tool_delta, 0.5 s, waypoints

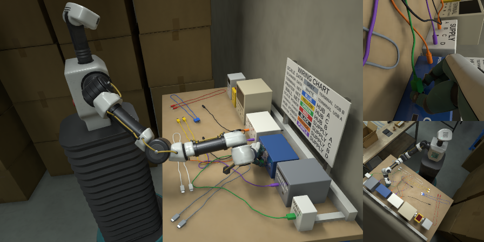R 278 772 831, 68 73 8, -6 -5 100, 2, tips 24 36 124, 15 61 126, 6 45 62, -10 44 55, -22 42 50. Base. Camera 1658, -6 53 84, 99 10 0

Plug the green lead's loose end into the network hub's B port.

R497498501497500498498t498532485i507465483m500500500r499500500l500499501 B500500500
